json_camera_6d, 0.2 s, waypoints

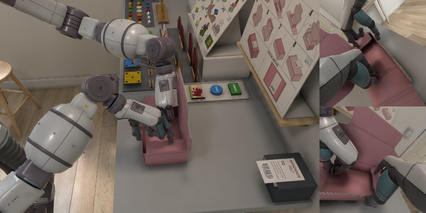R -18 100 944, 22 72 66, 94 3 -35, 61, tips 19 3 153, 21 114 155, 9 54 91. L 30 36 1077, 18 67 73, -7 -73 68, 0, tips 23 -43 154, 26 -60 153, 9 -55 79. Base. Camera 775, -2 -74 -67
{"right": {"position": [-0.018, 0.100, 0.944], "rotation": [0.273, -0.692, 0.668, 0.937, 0.034, -0.347], "gripper": 0.061, "thumb": [0.019, 0.003, 0.153], "index": [0.021, 0.114, 0.155], "middle": [0.009, 0.054, 0.091]}, "left": {"position": [0.030, 0.036, 1.077], "rotation": [-0.982, 0.171, 0.081, -0.070, -0.727, 0.683], "gripper": 0.000, "thumb": [0.023, -0.043, 0.154], "index": [0.026, -0.060, 0.153], "middle": [0.009, -0.055, 0.079]}, "base": [0.000, 0.000, 0.000]}

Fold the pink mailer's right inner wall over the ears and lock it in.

{"right": {"position": [-0.011, 0.108, 0.950], "rotation": [0.225, -0.687, 0.691, 0.972, 0.111, -0.206], "gripper": 0.057, "thumb": [0.022, 0.006, 0.153], "index": [0.021, 0.112, 0.155], "middle": [0.009, 0.054, 0.092]}, "left": {"position": [0.029, 0.052, 1.096], "rotation": [-0.985, 0.158, 0.076, -0.064, -0.731, 0.680], "gripper": 0.000, "thumb": [0.024, -0.059, 0.150], "index": [0.027, -0.055, 0.151], "middle": [0.009, -0.056, 0.079]}, "base": [0.000, 0.000, 0.000]}
